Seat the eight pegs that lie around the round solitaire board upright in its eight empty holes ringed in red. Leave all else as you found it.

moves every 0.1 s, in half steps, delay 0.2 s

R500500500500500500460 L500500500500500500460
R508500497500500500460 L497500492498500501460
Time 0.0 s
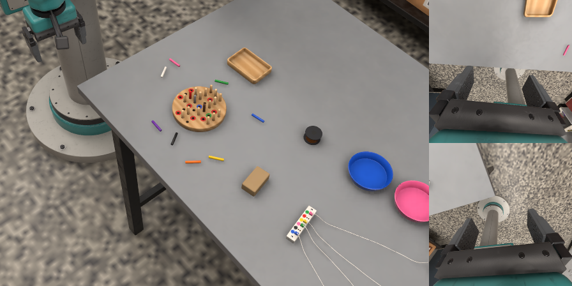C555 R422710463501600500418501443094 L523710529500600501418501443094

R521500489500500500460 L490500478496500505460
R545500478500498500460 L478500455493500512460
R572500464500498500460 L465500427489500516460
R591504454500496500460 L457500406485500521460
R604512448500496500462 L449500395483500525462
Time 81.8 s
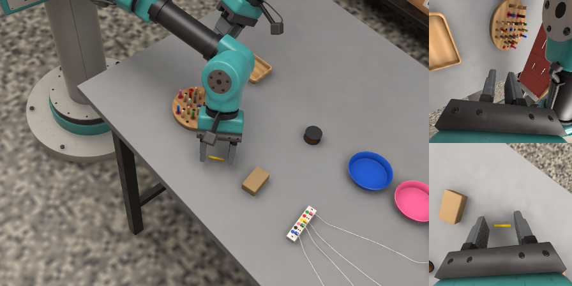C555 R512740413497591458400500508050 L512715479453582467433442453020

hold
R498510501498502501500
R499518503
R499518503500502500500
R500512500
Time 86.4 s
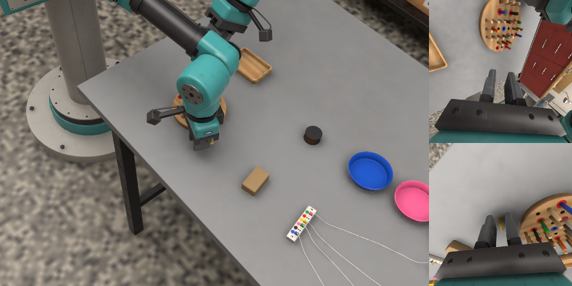C555 R502742425501600498469502595020 L506716475452582468433442454020

hold
R500500500
hold
hold
R501510497500496500500
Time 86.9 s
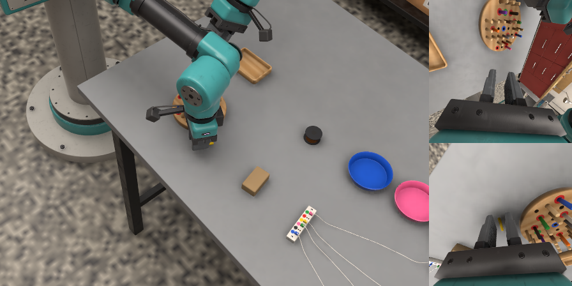C555 R502742425500600500475500597020 L506716475452582468433442454020

R502518496500494500500
R501518497
R502510499500498500500
R502506499
hold
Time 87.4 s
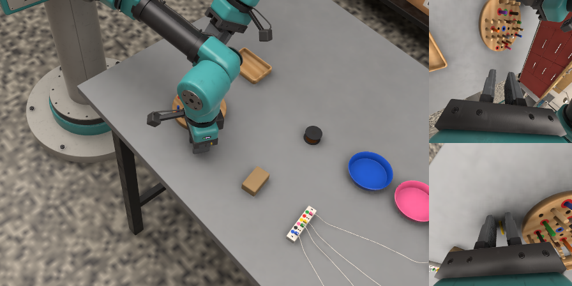C555 R502745425500600500472500596020 L505716475452582468433442454020

R500502500500500500480
hold
hold
hold
hold
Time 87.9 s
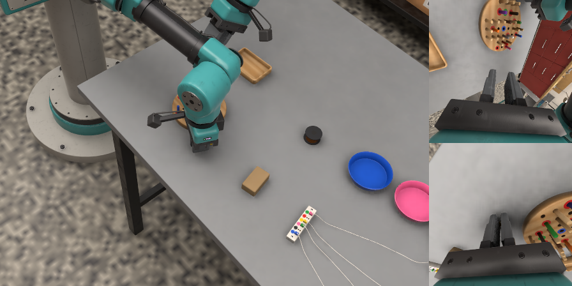C555 R502745425500600500472500596005 L506716475452582468433442454020

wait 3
R498486504
R495470508502498496500
R493450519507494488500
R489440531513492482500
R483440544518490472500
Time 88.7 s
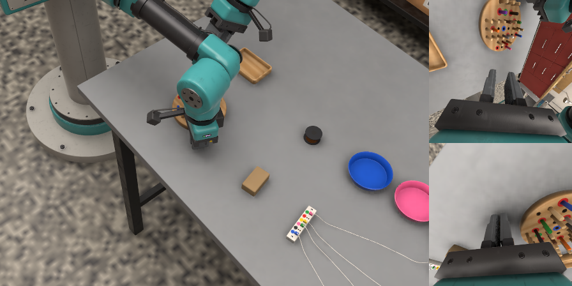C555 R502741426502600501471500596005 L506716475452582468433442453020

R475458561524486463500
R469470574526484455500
R467484583529484448500
R463494587529482446500 L499500498
R464500589528482444500 L491502494
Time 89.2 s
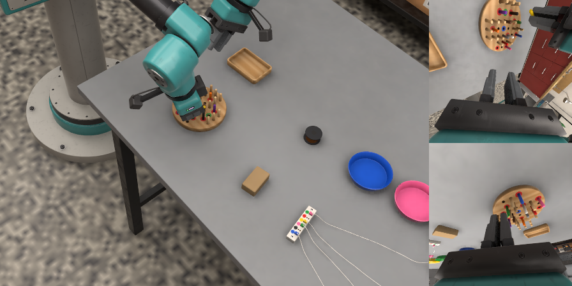C555 R496730440528594518460494591005 L506716475452582468433442454020

R467498583527484445500 L479504485
R474498567520488454500 L458508472
R481498545513492465500 L449510464
R490498525509496480500 L453508468
L471504481
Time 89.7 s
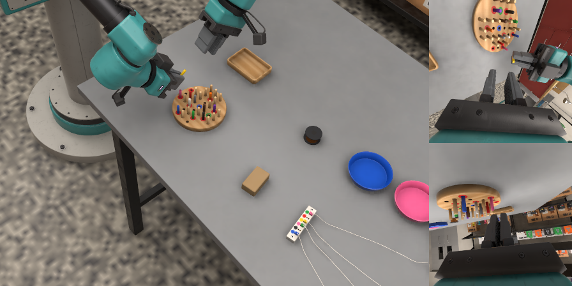C555 R487730463564563544444498583005 L499717471452582468433442453020

R500500504501498497500 L485502491
L493502497
L499502498
hold
hold
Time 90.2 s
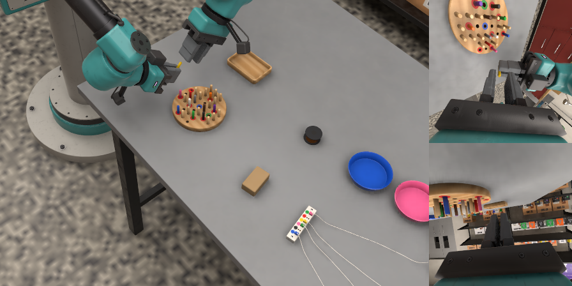C555 R486729465567558546443500582005 L493718467453582468433442453020

L497502499
L492512495501500497500
L486524493502500496500
L486524493502500496500
L490518492
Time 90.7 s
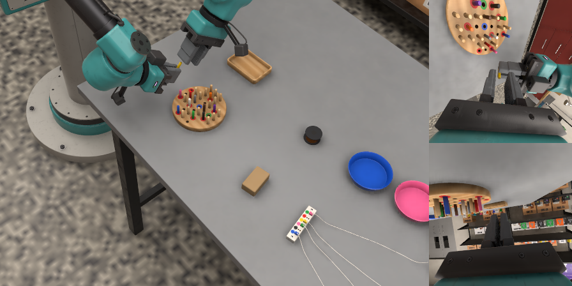C555 R486729465567558546443500582005 L492721466454583468432444453020

L495508496
hold
hold
L500500500500500500480
hold
hold
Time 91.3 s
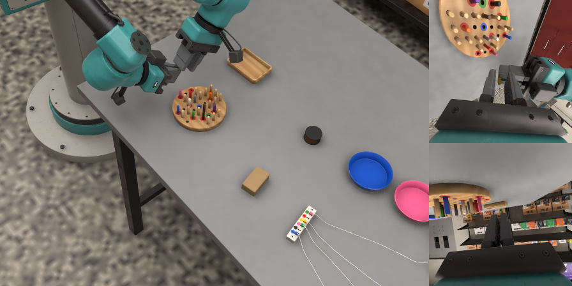C555 R486729465567558546443500582005 L490723465454583469431445453020

hold
hold
hold
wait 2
R500500500500500500515
hold
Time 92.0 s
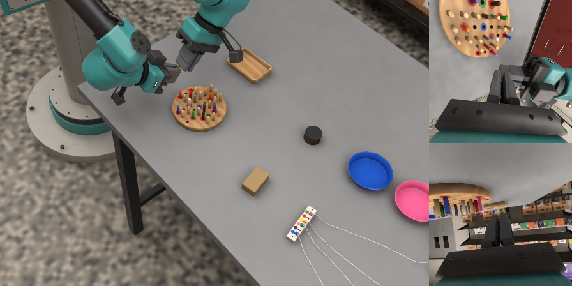C555 R486729465567558546443500582005 L490723465454583469431445453005

hold
hold
R491498494 L500500500502500499500
R475492480 L502500499502500496500
R457492463 L505498497507500488500
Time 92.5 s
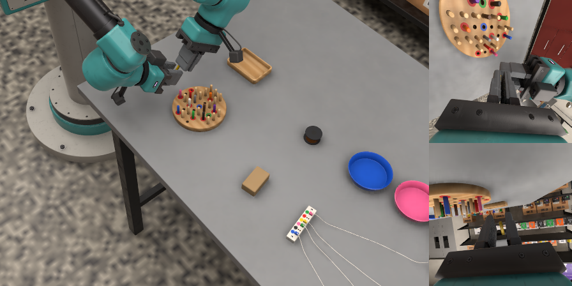C555 R485729465567558547443500582020 L490723465455584469431445453005

R442498449 L512496492515500479500
R442504449 L517498489525500468500
R453506456 L521498489531500456500
R471504473 L523506488532500453500
R486502490 L520524487528500458500
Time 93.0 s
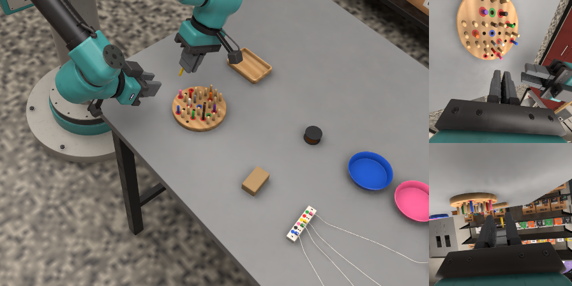C555 R473729454567558546443500582020 L493723463472594482422466447005

L513542491521500470500
L507546496511500484500
L503538498505500492500
L503520501
L501506502
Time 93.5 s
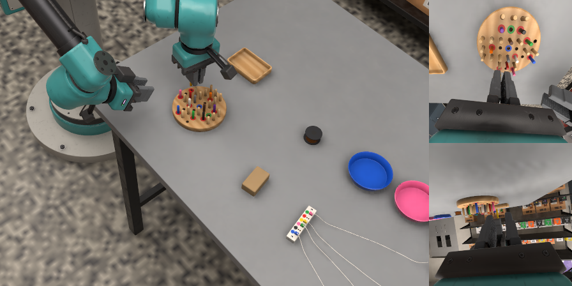C555 R470729452567558546443500582020 L498731461499600500417500444005

L500502500
hold
L500502500
hold
hold
hold
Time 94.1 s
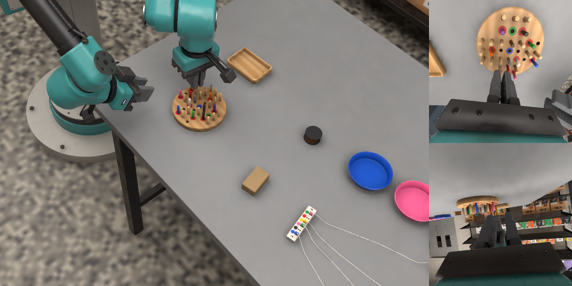C555 R470729452567558546443500582020 L498732461500600500418500443005

L500502500
L498506501
L498508501
L500508500
L500508500
L500508500
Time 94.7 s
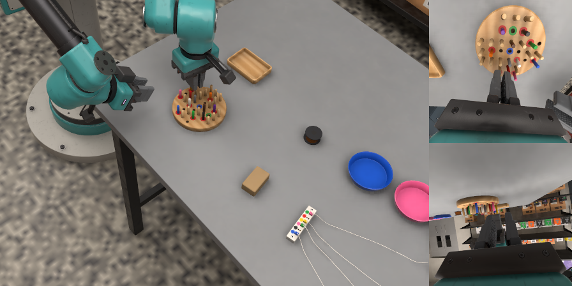C555 R470729452567558546443500582020 L497734461500600500418500443005

L500508500
L500506500
L500504500
hold
hold
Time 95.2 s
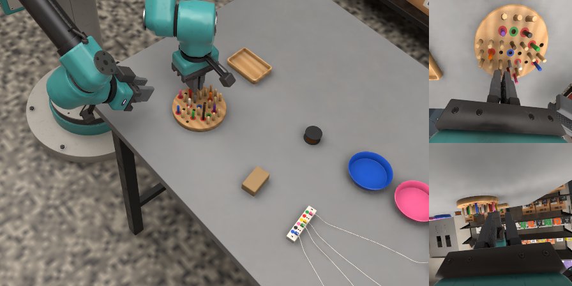C555 R470729452567558546443500582020 L497736461500600500418500443005

hold
L500500500500500500515
hold
hold
hold
hold
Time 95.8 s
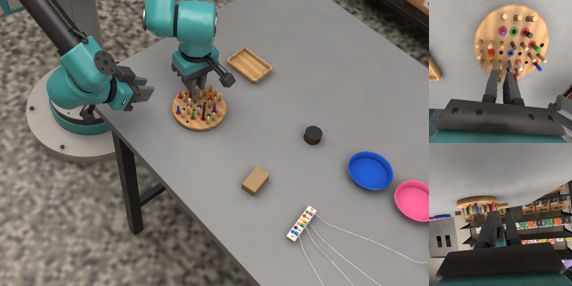C555 R470729452567558546443500582020 L497736461500600500418500443019

hold
L501484502
L503468505
L512446516
L528434532
L550442556
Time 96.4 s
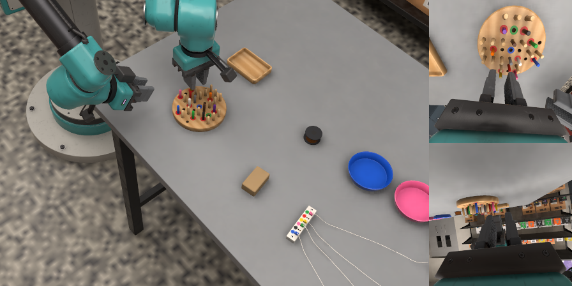C555 R470729452567558546443500582020 L499729462500600500417500444020

L566468574
L575486585
L576496589
L566500577
L552500559
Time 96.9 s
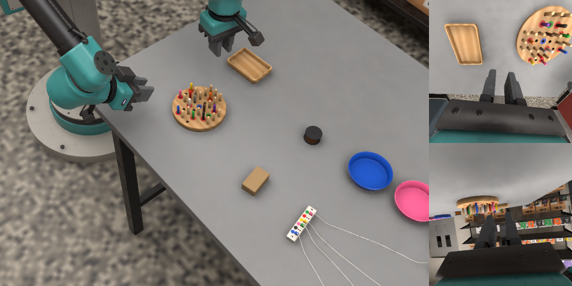C555 R470729452567558546443500582020 L514721480499600500418500443020

L533500536
L514500517
L503500505
hold
hold
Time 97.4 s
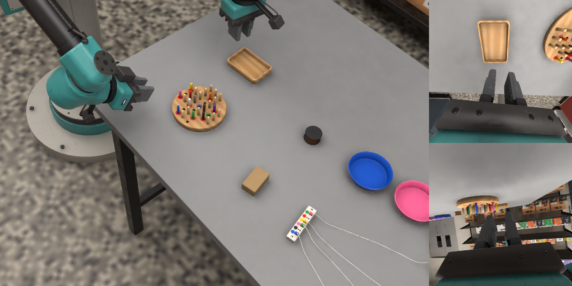C555 R470729452567558546443500582020 L524721491499600500418500443020

hold
L500500500499500498500
hold
hold
hold
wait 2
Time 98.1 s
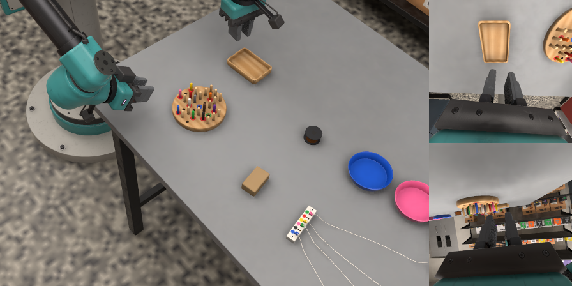C555 R470729452567558546443500582020 L524721491500600500418500443020

hold
hold
hold
hold
hold
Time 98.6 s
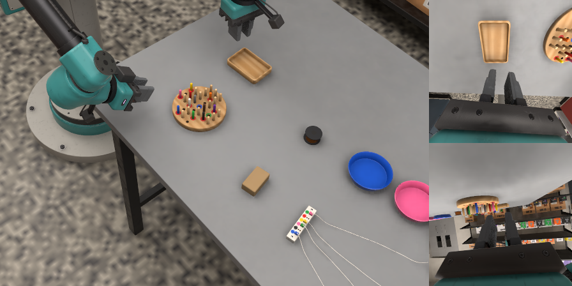C555 R470729452567558546443500582020 L524721491500600500418500443020

done
